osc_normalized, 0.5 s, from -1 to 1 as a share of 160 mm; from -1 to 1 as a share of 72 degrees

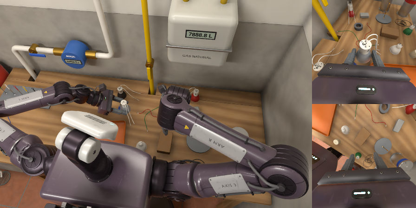R 272 -186 1010, 4 4 -100, 68 -73 0, 59. L 411 54 868, 13 -81 -57, -99 -16 0, 48. Camera -97 -211 1756, 52 12 -85, 16 -99 -4

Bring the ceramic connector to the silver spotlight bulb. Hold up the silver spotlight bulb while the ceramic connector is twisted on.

[-0.003, 0.002, 0.001, 0.000, 0.000, 0.000, -0.07, 0.247, 0.602, -0.102, 0.004, 0.004, 0.188, 0.31]
